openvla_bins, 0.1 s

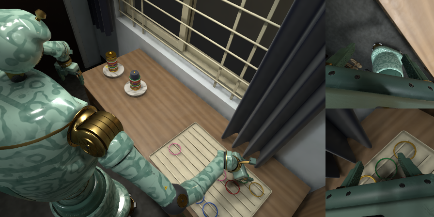R 396 289 947, 69 38 61, 11 78 -61, 81. L -509 -159 1138, -4 62 79, 96 23 -13, 110. Base. Camera 980, 5 -62 -78

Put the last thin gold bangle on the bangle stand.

139 141 121 128 136 139 188 128 128 128 128 128 128 255 128 128 128
